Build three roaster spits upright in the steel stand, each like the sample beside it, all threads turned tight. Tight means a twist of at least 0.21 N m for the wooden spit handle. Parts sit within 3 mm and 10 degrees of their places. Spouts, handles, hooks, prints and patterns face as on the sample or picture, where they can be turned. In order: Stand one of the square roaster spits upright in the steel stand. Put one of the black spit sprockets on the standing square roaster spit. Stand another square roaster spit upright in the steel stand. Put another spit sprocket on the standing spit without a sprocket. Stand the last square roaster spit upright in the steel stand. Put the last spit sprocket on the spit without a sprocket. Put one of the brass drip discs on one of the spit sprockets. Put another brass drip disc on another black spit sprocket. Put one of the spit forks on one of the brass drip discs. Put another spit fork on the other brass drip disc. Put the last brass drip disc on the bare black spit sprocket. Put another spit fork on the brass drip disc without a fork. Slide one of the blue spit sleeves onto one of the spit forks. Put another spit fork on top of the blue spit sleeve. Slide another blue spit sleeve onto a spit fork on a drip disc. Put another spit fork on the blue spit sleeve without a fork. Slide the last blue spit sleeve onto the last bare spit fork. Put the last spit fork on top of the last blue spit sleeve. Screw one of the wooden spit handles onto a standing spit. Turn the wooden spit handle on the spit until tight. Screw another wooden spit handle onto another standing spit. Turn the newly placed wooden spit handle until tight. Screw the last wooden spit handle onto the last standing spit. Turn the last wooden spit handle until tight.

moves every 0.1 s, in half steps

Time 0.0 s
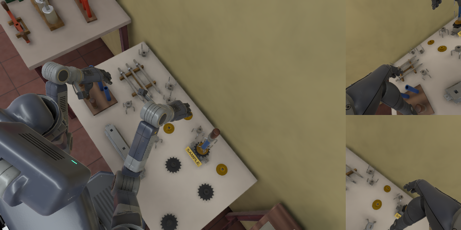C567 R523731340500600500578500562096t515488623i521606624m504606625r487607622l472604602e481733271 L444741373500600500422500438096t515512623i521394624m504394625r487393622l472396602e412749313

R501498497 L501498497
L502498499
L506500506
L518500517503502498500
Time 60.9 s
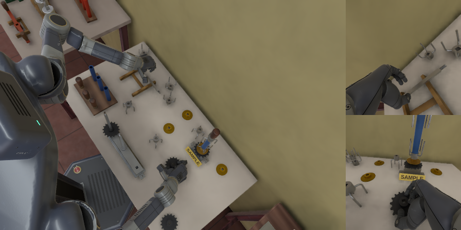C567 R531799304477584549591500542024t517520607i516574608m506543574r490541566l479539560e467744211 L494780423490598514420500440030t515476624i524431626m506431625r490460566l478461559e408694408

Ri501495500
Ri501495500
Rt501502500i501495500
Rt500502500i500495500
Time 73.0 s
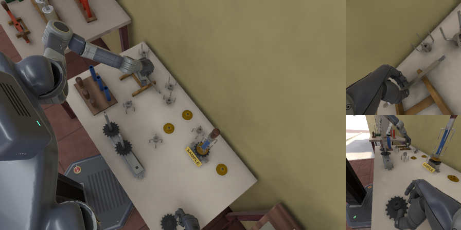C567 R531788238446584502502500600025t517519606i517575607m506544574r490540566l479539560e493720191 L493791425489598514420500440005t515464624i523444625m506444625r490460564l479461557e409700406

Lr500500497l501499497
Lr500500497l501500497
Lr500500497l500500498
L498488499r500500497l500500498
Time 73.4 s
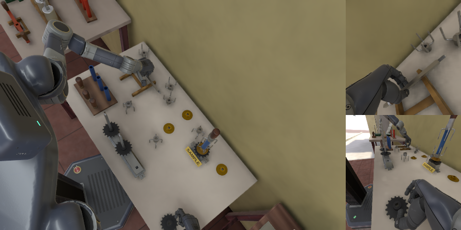C567 R531788238446584502502500600025t517519606i517575607m506544574r490540566l479539560e493720191 L493791425489598514420500440005t515464624i523444625m506444625r490460560l479461554e409700406

L497470498
L499452489494502501500i499508497r500499497l500499498e497456513
L498440473489508501500e499438517
R498500499 L499440456483512502500e502428517
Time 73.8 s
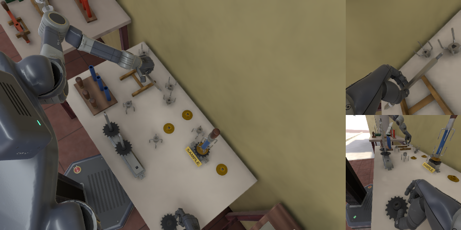C567 R531788238446584502502500600025t517519606i517575607m506544574r490540566l479539560e493720191 L493780421489599509417496444005t516463624i524443625m506444626r490459557l479459552e408692409

L498448445478516503500t501483494r500499499l500499499
L498456438475518503500
L498462435473518505500
L498466432473520505500m499510495r499499499
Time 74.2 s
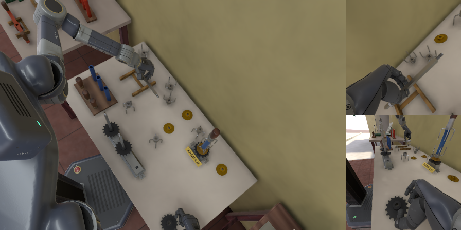C567 R531788238446584502502500600025t517519606i517575607m506544574r490540566l479539560e493720191 L492771407486599492411484457005t516464624i524443625m506444626r490458557l478459551e409677411

L498468432472520503500
L497472429471520505500
L499474428471522505500
L498474425469522504500
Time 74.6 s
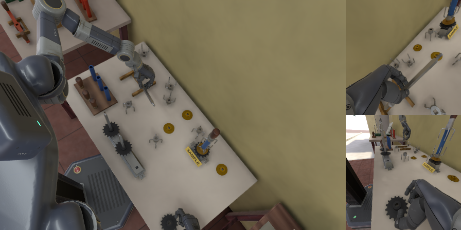C567 R531788238446584502502500600025t517519606i517575607m506544574r490540566l479539560e493720191 L492766390480594474406474477005t516464624i524443625m506444625r490458556l478459551e410671411

L498476425468520505500e499526502
L498476425468522505500e502530501
L499476423469522504500e513536500
L498478422469522504500e513538500
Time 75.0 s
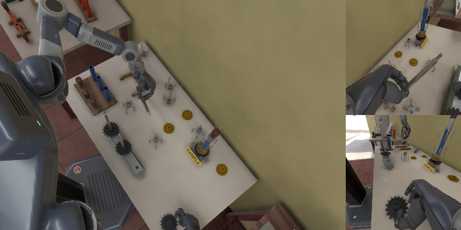C567 R531788238446584502502500600025t517519606i517575607m506544574r490540566l479539560e493720191 L492761375472586458405468497005t516464624i524443625m506444625r490458556l478459551e410677411

L497478423468522505500e518540499
L498480425468520505500e524540499
L501482424471520505500e530540498
L499484423471522505500e534542496
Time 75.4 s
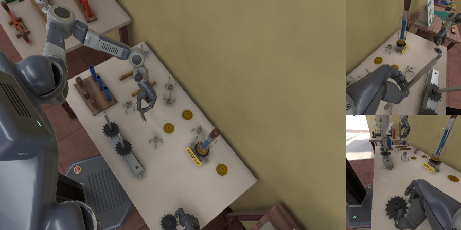C567 R531788238446584502502500600025t517519606i517575607m506544574r490540566l479539560e493720191 L491756356460572443408467523005t516464624i524443625m506444625r490458556l478459551e415686411

L498486422469522504500e539544493
L499488423469522504500e540544491
L498490422471522505500
L498494422471520505500
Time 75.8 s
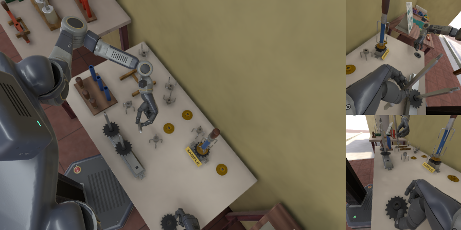C567 R531788238446584502502500600025t517519606i517575607m506544574r490540566l479539560e493720191 L491753338447556436416472545005t515464624i524443625m506444625r490458556l478459551e424696409

L498496422468520505500t500484494r500499500
L498498422468522505500e552552472
L498502422471522505500e556548468
L499506420471520505500e554552461
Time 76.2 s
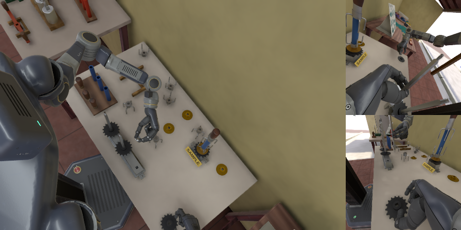C567 R531788238446584502502500600025t517519606i517575607m506544574r490540566l479539560e493720191 L490753320434538435426481564005t515464624i524443625m506444625r490457556l478459551e435708402

L499508420469520504500e556554452
L498510425472520503500e554550448
L497512429475518503500e551546446
L497510439478516503500e544538451
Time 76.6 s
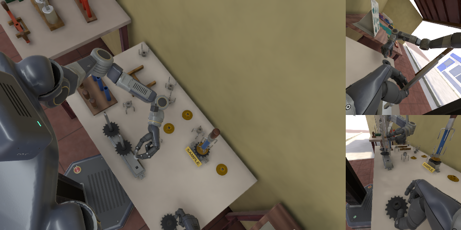C567 R531788238446584502502500600025t517519606i517575607m506544574r490540566l479539560e493720191 L490755304424522439437495577005t515464624i524444625m506444625r490457556l478459551e447719391

L497508452483512502500e536528457
L498506470489508501500e524516470
L497502490494502501500e511506486
L497500500
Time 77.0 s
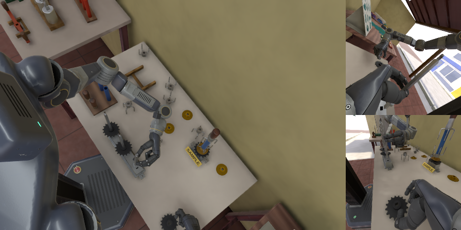C567 R531788238446584502502500600025t517519606i517575607m506544574r490540566l479539560e493720191 L490756299421517442441500580005t515464624i524444625m506444625r490457556l478459551e452723385

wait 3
Lt501483494l501501502
hold
Ll501501502
Lr500500499l501501502
hold
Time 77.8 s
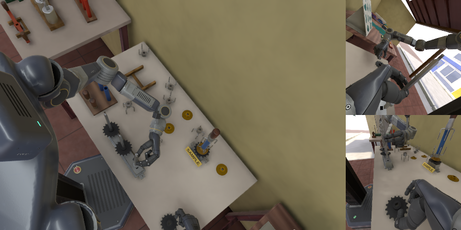C567 R531788238446584502502500600025t517519606i517575607m506544574r490540566l479539560e493720191 L490756299421517441440500580005t515464624i524444625m506444625r490457556l479460554e451723385

Ll501501502
hold
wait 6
L498502503498498496500
L496506502496496492500
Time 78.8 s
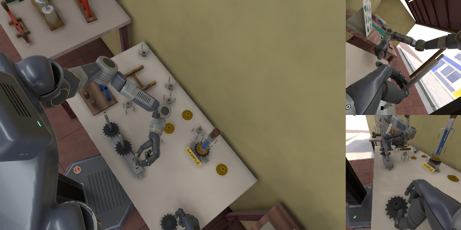C567 R531788238446584502502500600025t517519606i517575607m506544574r490540566l479539560e493720191 L490756299422518440440502580005t515464624i524444625m506444625r490457556l479461555e451723385

L496508502495496493500
L496510502
L498512503498500499500
L497512500
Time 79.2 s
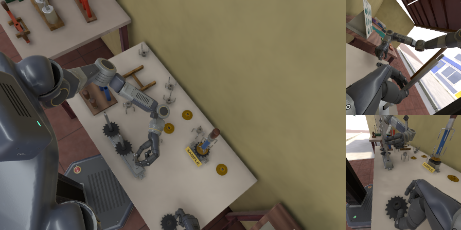C567 R531788238446584502502500600025t517519606i517575607m506544574r490540566l479539560e493720191 L489759299423519439439505579005t515464624i524444625m506444625r490457556l479461555e449725384

L497512500
L497510500
L499506502
hold
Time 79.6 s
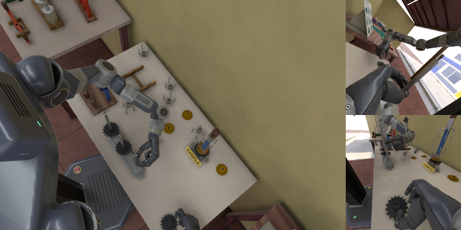C567 R531788238446584502502500600025t517519606i517575607m506544574r490540566l479539560e493720191 L490761299423519439439505579005t515464624i524444625m506444625r490457556l479461555e450726383

hold
hold
L497508500501500498500
L497520500
L497524500
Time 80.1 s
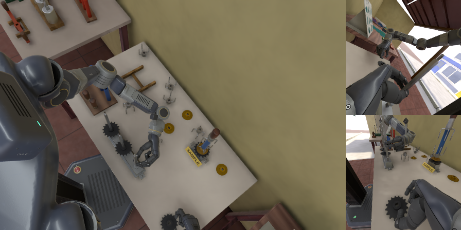C567 R531788238446584502502500600025t517519606i517575607m506544574r490540566l479539560e493720191 L490764299423520439439505579005t515464624i524444625m506444625r490457556l479461555e450727382

L497522500500498500500
L497518500e507502495
L497514500
L499508502
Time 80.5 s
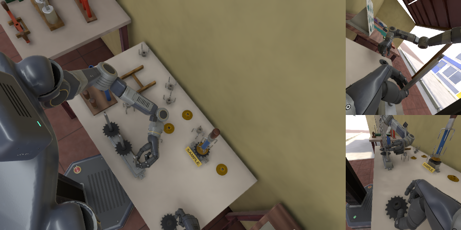C567 R531788238446584502502500600025t517519606i517575607m506544574r490540566l479539560e493720191 L489768299424520438438504578005t515464624i524444625m506444625r490457556l479461555e450728380

hold
hold
R486514502 L497500500t501487496i499506498m500507497l500501501
R475528503 L497502500t500496499i500502499m500503499
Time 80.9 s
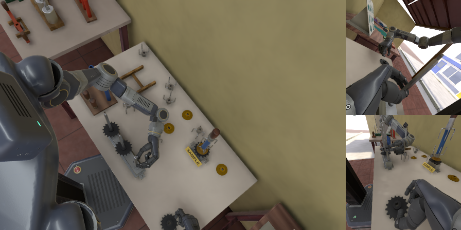C567 R530789238446584502502500600025t517519606i517575607m506544574r490540566l479539560e493720191 L490768299424520438438504578005t515464624i524443625m506444625r490457556l479461555e451728380

R472536503 L497500500t500501500i500499500m500499500l500499500
R475536503 Lt499502500i500498500m500498500l500499499
R483532502 Lt499503500i500497500m500497500
R492526501 L500498503t500504500i500496500m500496500l501500500
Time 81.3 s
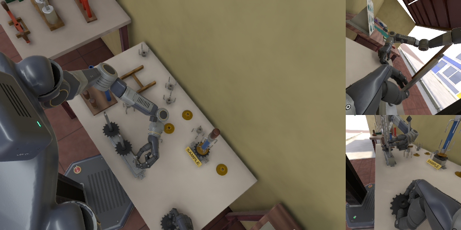C567 R526796239445584502502499600025t517519606i517575607m506544574r490540566l479539560e490724192 L489769299424520438438504578009t515466625i524442625m506442626r490457556l478461555e451728380

R497514500 L514498514t500511500i500488500m500488500r500502504l501500502
L531498529t500518500i500481500m500481500r500501504l501500504
L540494547503496500500m500483500r500502507l500500503
R497498500 L541490561506492499500e508490506
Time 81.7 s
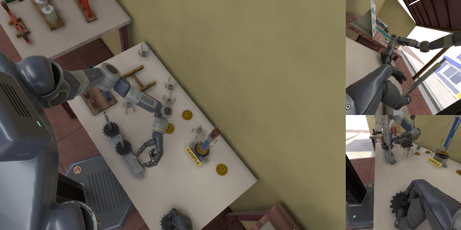C567 R526799238446584502502499600025t517519606i517575607m506544574r490540566l479539560e490725193 L496768305424520438437504578044t515483625i524423625m506424626r490459560l479461558e454726380

L531480578510484497500r500500503l500500501
L517470592514476498500r500500502
L502470598517470498500r500500502
L493474599518468499500r500500502e419474558
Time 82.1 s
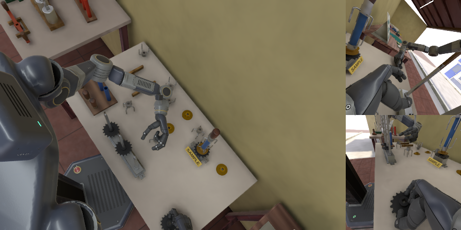C567 R525799238446584502502500600025t517519606i517575607m506544574r490540566l479539560e490725193 L501763324436528428425497566050t515486625i524421625m506420626r490460564l478461559e443723389

L492478598518468499500e422470551
L493482596520468498500r500500501e426472539
L493488596518468496500e429474528
L493490596517468498500e434476522
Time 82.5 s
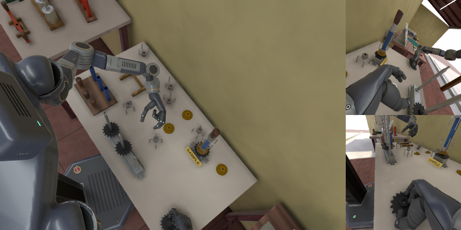C567 R525799239446584502502500600025t517519606i517575607m506544574r490540566l479539560e490725193 L501760345457540419410491544050t515486625i524421625m506420626r490459566l478461559e426717398

L491492595518468499500e441476517
L492494598520468498500e444476512
L492496598520470498500e450478509
L491496595518468499500e454480507
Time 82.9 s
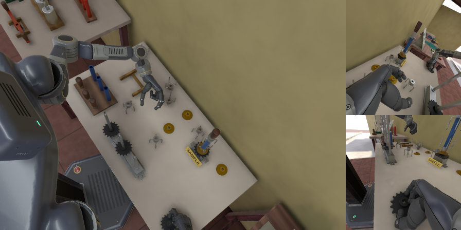C567 R525799239446584502502500600025t517519606i517575607m506544574r490540566l479539560e490725193 L500759364475551418403488522050t515486625i524421625m506420626r490460566l478461559e412712401

L494496595518468499500e456480504
L494498595520468498500e463482502
L493502593518468496500e466486498
L491504595518468496500e468488498
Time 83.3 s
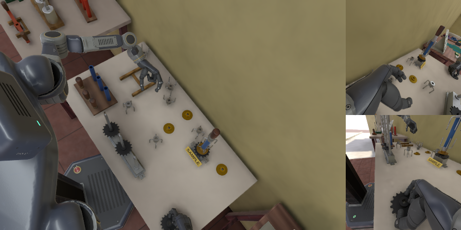C567 R525799239446584502502500600025t517519606i517575607m506544574r490540566l479539560e490725193 L499759389498564423401488492050t515486625i524421625m506420626r490460566l478461559e403708402

L493506593520468498500e474490497
L494506592518468499500e480492497
L494510592518468499500e482494496
L493512589520468498500e487498497
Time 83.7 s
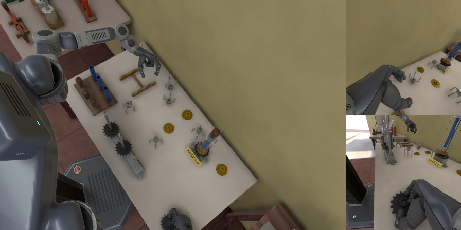C567 R525799239446584502502500600025t517519606i517575607m506544574r490540566l479539560e490725193 L499762410517574435406492467050t515486625i524421625m506420626r490460566l478461559e398706401

L493514586520468498500e490500497
L494516579517470498500e495504496
L496514560514478498500e500504497
L497510539510484500500
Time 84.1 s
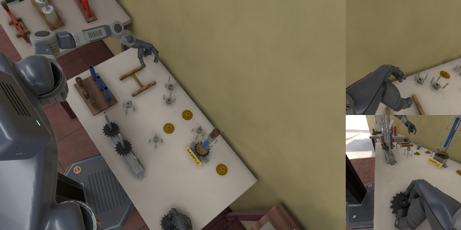C567 R525799239446584502502500600025t517519606i517575607m506544574r490540566l479539560e490725193 L498765428530581449415499447050t515486625i524421625m506420626r490460566l478461559e397707400

L498506519506492499500
L499500504
hold
hold
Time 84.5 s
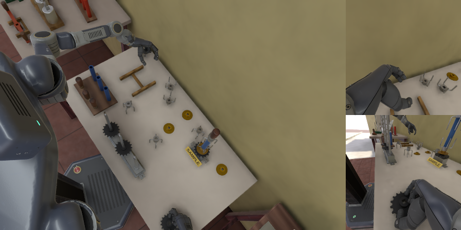C567 R525799239446584502502500600025t517519606i517575607m506544574r490540566l479539560e490725193 L499766431532582453417500444050t515486625i524421625m506420626r490460566l478461559e397707400

hold
hold
hold
L498498496
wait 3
Rt500505500i500495500
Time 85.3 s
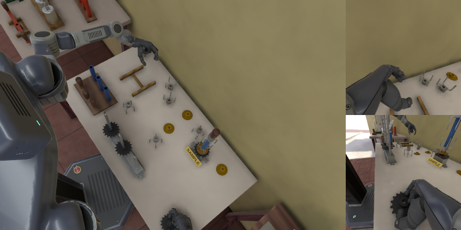C567 R525799239446584502502500600025t517519606i517575607m506544574r490540566l479539560e490725193 L499766430532582452417500444050t515486625i524421625m506420626r490460566l478461559e396707400

hold
Ri500495500
Ri501495500
Ri501495500
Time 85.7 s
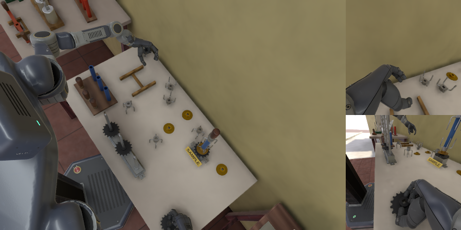C567 R525799239446584502502500600017t517524606i517568608m506544574r490540566l479539560e490725193 L499766430532582452417500444050t515486625i524421625m506420626r490460566l478461559e396707400

Rt500502500i500495500
Rt501503500i500501500
hold
Rt500502499i501496499r500500499l500500499
Rt500505498i501492497m500500497r500500497l500500497
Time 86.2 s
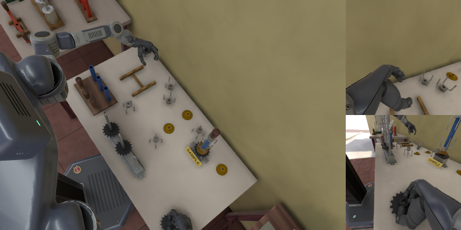C567 R525799239446584502502500600014t517526606i518567608m506544574r490540566l479539560e490725193 L499766430532582452417500444050t515486625i524421625m506420626r490460566l478461559e396707400

Rt500507497i501490496
Ri501492497m500500497r500500497l501500497
Rt501509497i502491497m500500497r500500497
Rm500500497r500500497l501501498
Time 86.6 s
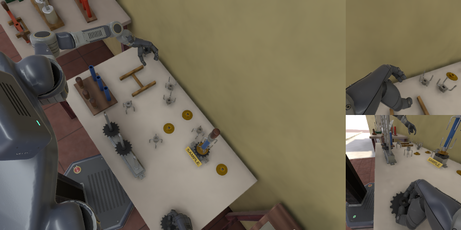C567 R525799239446584502502500600013t517527606i518565608m506544570r490540562l479539556e490725193 L499766430532582452417500444050t515486625i524421625m506420626r490460566l478461559e396707400

Rm500500497r500500497l500500498
hold
R498490499m500500497r500501497l500500498
R498472499e497488485
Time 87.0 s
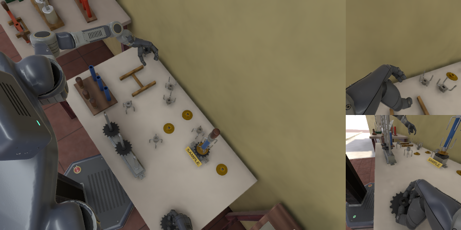C567 R525798239446584502502500600013t518527607i518565608m506544567r491540559l479540554e490724193 L499766430532582452417500444050t515486625i524421625m506420626r490460566l478461559e396707400

R496452505500502500500m500500497l500501498e493484477
R493438512m500501498r499501499e487486474 L498498499
R490430523e487486477
R486428530500502500500
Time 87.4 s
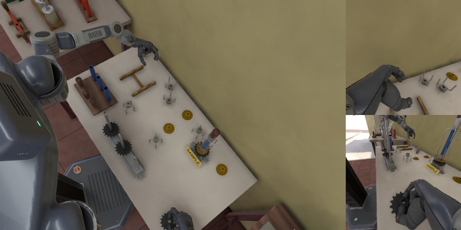C567 R524786242446584502503500600013t518527607i518565608m506545564r490542557l479541552e487721187 L499766430532582452417500444050t515486625i524421625m506420626r490460566l478461559e396707400

R484426536i501490495m500501499r500501499l500501499
R482426542500504500500
R481426546e499488489
R479426549502504501500e505486491
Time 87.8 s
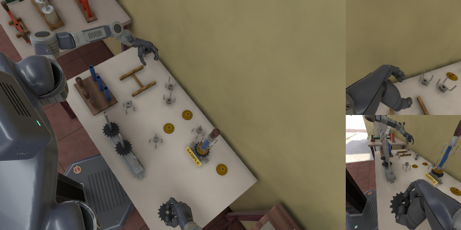C567 R521769251446584503505500600013t518527607i518565608m506545563r490542556l478541551e485719184 L499766430532582452417500444050t515486625i524421625m506420626r490460566l478461559e397707400

R478426554502504501500e508488496
R477424555502504501500e513490500
R474424559500504500500e520488500
R475426561500504500500e525488504
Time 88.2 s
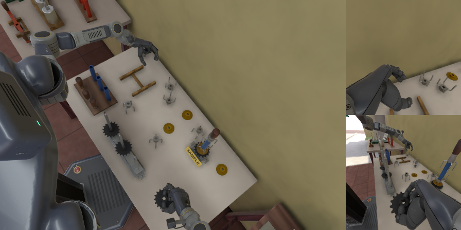C567 R516753264446584504508500600013t518527607i517565608m506546563r490542556l478542551e487716184 L499766430532582452417500444050t515486625i524421625m506420626r490460566l478461559e397707400

R473428563502504501500e531486509
R472430565502504501500e537484514
R470434570500504500500e544484519
R470438573500506500500e549482526
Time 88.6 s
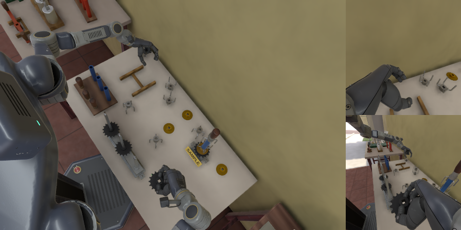C567 R510738279446584506511500599013t518527607i517565608m506546563r490542556l478542551e496712187 L499766430532582452417500444050t515486625i524421625m506420626r490460566l478461559e397707400

R469446575e550484530
R469458572502504501500e550486537
R473472563502504501500e541488535
R480486548
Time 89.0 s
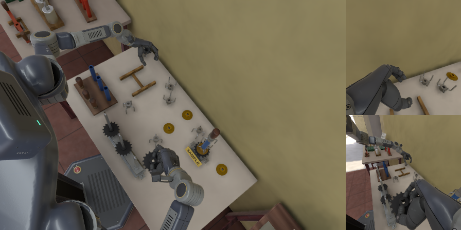C567 R504728295446584507514500599013t518527607i517565608m506546563r490542556l478542551e506709194 L499766431532582452417500444050t515486625i524421625m506420626r490460566l478461559e397707400

R485494529501502498500
hold
R498498499
hold
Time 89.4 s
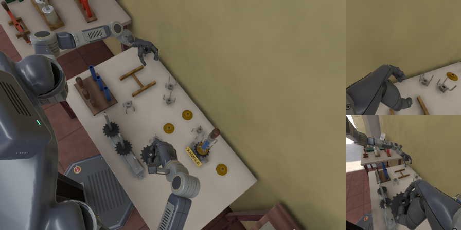C567 R502728299446584508515500599013t518527607i517565608m506546563r490542556l478542551e509709197 L499766431532582452417500444050t515486625i524421625m506420626r490460566l478461559e397707400

hold
hold
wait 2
R499498494
hold
